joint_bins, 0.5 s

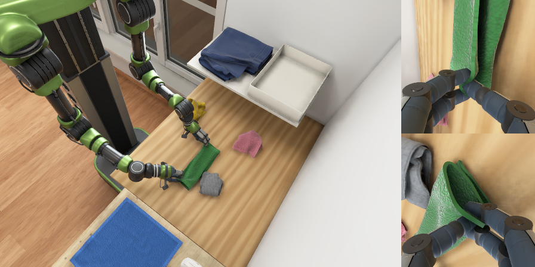R joints -7 -7 92 77 -42 97, 541 -39 38, 41 45 -79, -53 -59 -61, 0, tips 0 2 142, 12 5 147, -12 -5 143. L joints -7 -14 108 -3 -78 11, 512 197 41, 83 5 -56, -56 -3 -83, 0, tips 0 2 144, 12 -5 147, -12 -3 146. Torso joints 672. Base. Camera 870 -376 1241, -30 43 -85, 77 64 5

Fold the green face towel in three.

126 129 129 125 129 132 58 128 105 135 128 148 133 128 146 132 128 129 130 128 125 127 51 128 149 135 128 110 133 128 110 133 128 128 128 128
